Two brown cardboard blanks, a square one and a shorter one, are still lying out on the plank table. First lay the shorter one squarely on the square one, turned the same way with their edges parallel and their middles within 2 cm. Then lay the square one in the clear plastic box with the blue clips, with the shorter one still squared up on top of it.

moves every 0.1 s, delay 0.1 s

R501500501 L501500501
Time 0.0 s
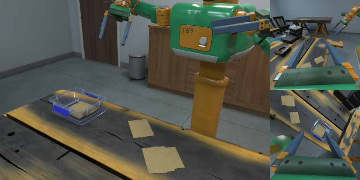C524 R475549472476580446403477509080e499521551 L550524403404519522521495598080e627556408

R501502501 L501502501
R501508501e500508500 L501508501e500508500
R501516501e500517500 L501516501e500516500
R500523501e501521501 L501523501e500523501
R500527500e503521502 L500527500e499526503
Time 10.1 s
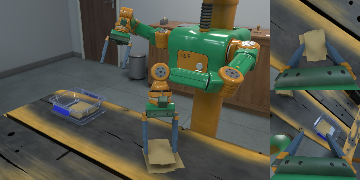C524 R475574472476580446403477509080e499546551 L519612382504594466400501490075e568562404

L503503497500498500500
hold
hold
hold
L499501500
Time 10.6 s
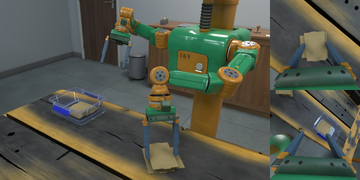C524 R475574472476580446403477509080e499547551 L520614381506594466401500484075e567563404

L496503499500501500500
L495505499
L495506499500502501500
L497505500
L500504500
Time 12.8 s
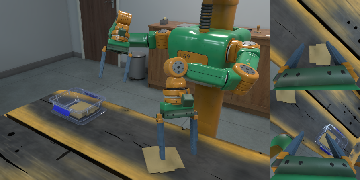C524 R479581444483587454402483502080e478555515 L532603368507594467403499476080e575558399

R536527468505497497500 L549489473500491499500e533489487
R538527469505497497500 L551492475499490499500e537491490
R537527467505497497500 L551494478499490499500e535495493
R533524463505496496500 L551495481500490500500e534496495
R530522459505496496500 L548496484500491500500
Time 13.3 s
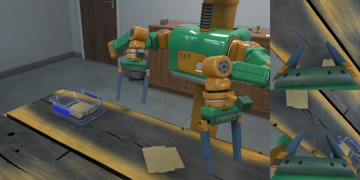C524 R497595426490592463401488496080e480560492 L557598355513594468408499460080e594554393

R527520456505496496500 L537498489500493499500
R526519455505497496500 L525499493500495499500
R524519455504497496500 L513499497
R522519456503497496500 L504499500500499499500
R518518464502497497500
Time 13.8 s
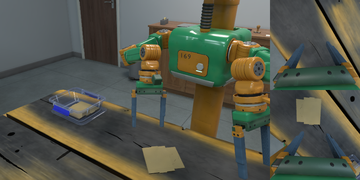C524 R511606403499596474401496489080e495560468 L571597350516594470412499452080e605553393

R513517473501498498500
R507514484
R503511493
hold
R499502501499500499500
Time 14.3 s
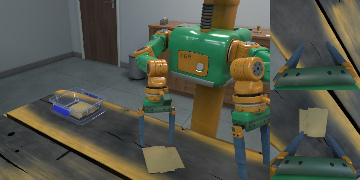C524 R516614393503597476401499487080e509559458 L571597350516594470412500452080e605553393

hold
hold
hold
hold
R500499503
L499499503
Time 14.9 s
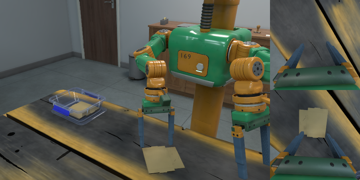C524 R516614393503597476401500487080e509560459 L571597350516594470412500452080e605553393

R500499503
hold
hold
hold
R499502503500499500500
R497505504
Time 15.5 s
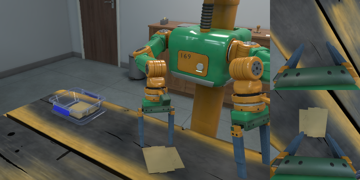C524 R516614394503597476401500486080e508560459 L571597351516594470412500452080e605553393

R496508504
R497509504
R498508504
R499507503500500501500
R500505502
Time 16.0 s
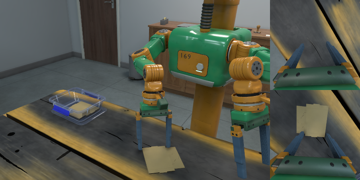C524 R514618395504597476401500486080e507562460 L571597351516594470412500452080e605553393

R500504502
hold
hold
R500504502500500500494
L500500501
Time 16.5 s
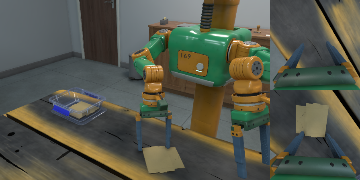C524 R514618395504597476401500486080e507562460 L571597351516594470412500452080e604553393

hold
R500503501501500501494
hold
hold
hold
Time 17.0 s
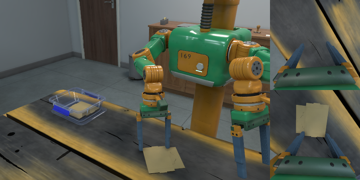C524 R515618395504597476401501486075e507562460 L571597351516594470412500452080e604553393

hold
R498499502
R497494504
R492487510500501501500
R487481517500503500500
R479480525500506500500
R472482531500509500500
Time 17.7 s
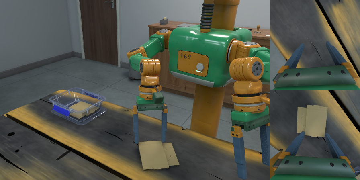C524 R510613399502597476401499489076e502561462 L571597351516594470412500452080e605553393

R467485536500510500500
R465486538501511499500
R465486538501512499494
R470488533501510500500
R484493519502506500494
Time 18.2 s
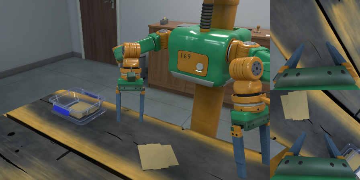C524 R493605416498597475400500508065e487561478 L571597351516594470412500452080e605553393

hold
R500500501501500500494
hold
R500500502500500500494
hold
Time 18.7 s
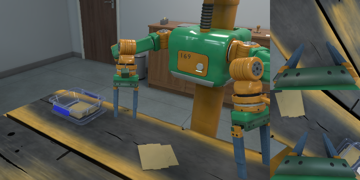C524 R490604419497597476401500510047e485560481 L571597351516594470412500452080e605553393

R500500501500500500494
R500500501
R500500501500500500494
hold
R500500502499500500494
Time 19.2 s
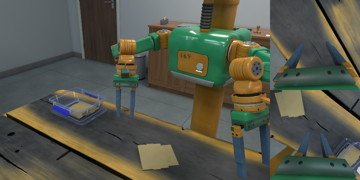C524 R490604419497597476401500510035e485560481 L571597351516594470412500452080e605553393

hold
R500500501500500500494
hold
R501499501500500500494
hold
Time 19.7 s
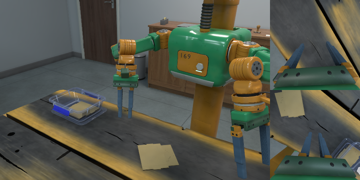C524 R490604418497597476401500510017e485560481 L571597351516594470412500452080e605553393

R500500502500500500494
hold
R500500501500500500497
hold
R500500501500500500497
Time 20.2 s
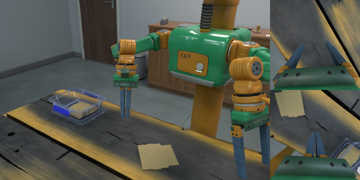C524 R490603418497597476401500510005e485560481 L571597351516594470412500452080e605553393

R502500500500499500540
R507501496499498500540
R513502488499496500540
R522504479500493500540
R529506472500490500537
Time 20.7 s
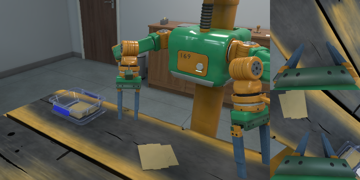C524 R494604415499597476400500506053e486560479 L571597351516594470412500452080e605553393

R533511468499489500500
R532514468499489500500
R528516473499491500500
R520515481499494500500
R512512489499497500500
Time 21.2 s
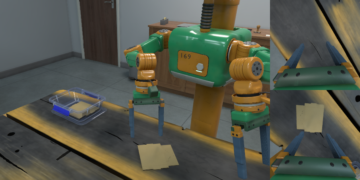C524 R510611400503597477401500489080e499560464 L571597351516594470412500452080e605553393

R506507495
R502503499
hold
hold
R499504502499500500500
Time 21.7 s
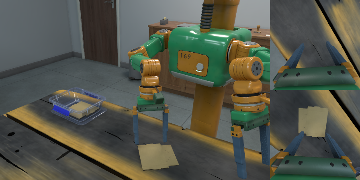C524 R512614397503597476401500487080e503561462 L571597351516594470412500452080e605553393

R498509503
R498510503
R498508503
R499507502
R500505502
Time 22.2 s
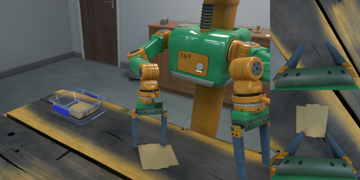C524 R511618398503597476401500487080e502563463 L571597351516594470412500452080e605553393

hold
R500503501500500500500
hold
hold
R500503501500500501494
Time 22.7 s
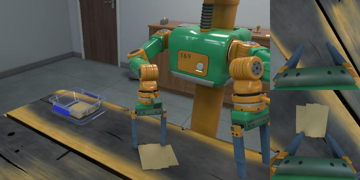C524 R511618398504597475401501487080e502563463 L571597351516594470412500452080e605553393

hold
R500503501500500501494
hold
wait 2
R498499503
R496494505
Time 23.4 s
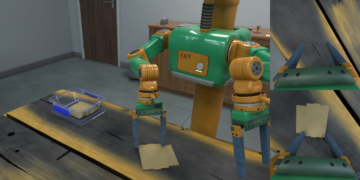C524 R511618398504597475401500487075e502563463 L571597351516594470412500452080e604553393

R491486511500502500500
R485480518500504500500
R477479527500507500500
R470481533500510500500
R465483537501512499500
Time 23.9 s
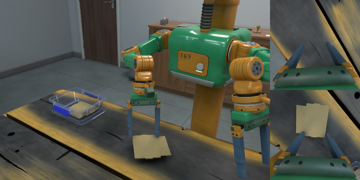C524 R505611404502597475400500492075e495562469 L571597351516594470412500452080e605553393

R463484539501512500500
R463484540501513500500
R463484541501513500500
R462484541501513500500
R462485540501513500500
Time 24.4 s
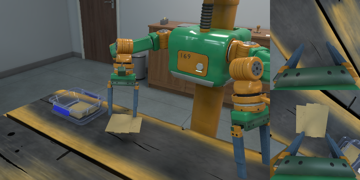C524 R486603423497597475401500514075e482560486 L571597351516594470412500452080e605553393

R462487540501513500500
R462490540501513500500
R461494541501513500500
R461498541500514500500
R461501541500514500500
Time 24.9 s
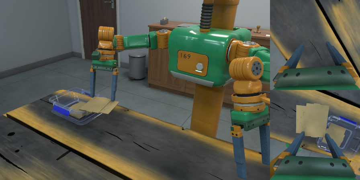C524 R466597443492597476407501536075e478557504 L571597351516594470412500452080e605553393

R462502540500513501500
R466503536501511501500
R472505530501509501500
R481505520501506500500
R489504512500504500500
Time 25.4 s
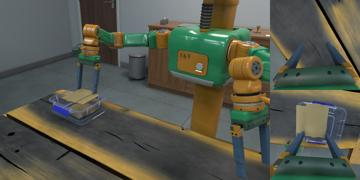C524 R448598461487597479416500554075e478557517 L571597351516594470412500452080e605553393

R495502506
hold
hold
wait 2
R502500500
R502500499
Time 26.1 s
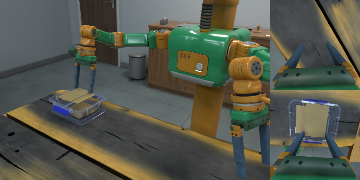C524 R444599465486597479418500557075e478557518 L571597351516594470412500452080e605553393

R502500499
hold
hold
hold
R500503503
R499507504
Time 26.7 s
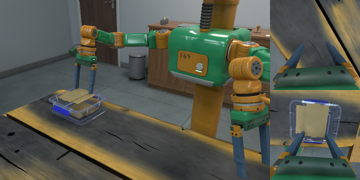C524 R445599464486597479418500557075e478557518 L571597351516594470412500452080e605553393

R499513505
R500519505
R500523504
R500524502
R501521500
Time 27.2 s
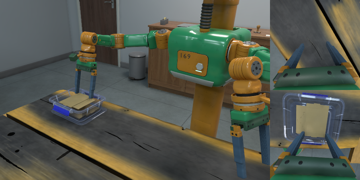C524 R444607466486597479418500557075e479559521 L571597351516594470412500452080e605553393

R501515500
R501509501
R501505501
hold
R501501500
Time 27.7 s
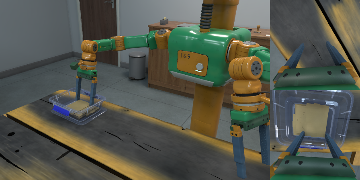C524 R444614466486597480418500557075e480561521 L571597351516594470412500452080e605553393

hold
hold
R501500501500500500510
hold
R501499500
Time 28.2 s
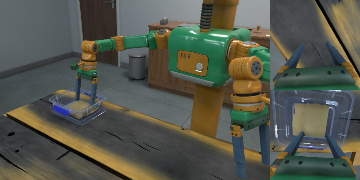C524 R444615466486597480418500557080e480561521 L571597351517594470412500452080e605553393

R501497500
R501493501
R501485501
R501477501
R503468502
